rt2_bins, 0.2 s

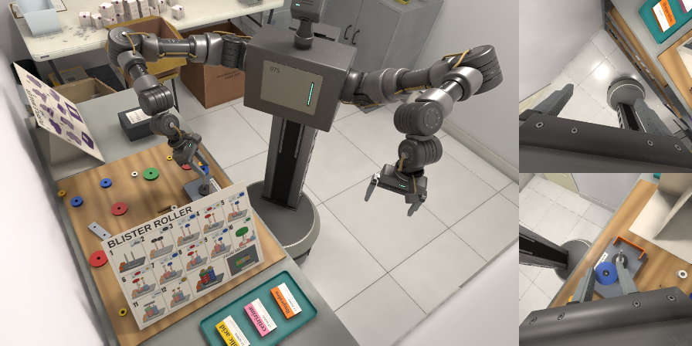R 458 -182 154, -11 56 -82, 98 19 0, 37. L 479 415 315, 0 0 -100, 0 -100 0, 110. Base. Camera 1188 245 1090, -63 -19 -75, -37 93 8

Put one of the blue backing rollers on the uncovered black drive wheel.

0 129 128 117 128 128 128 255 128 128 128 128 128 128 0 128 128 128
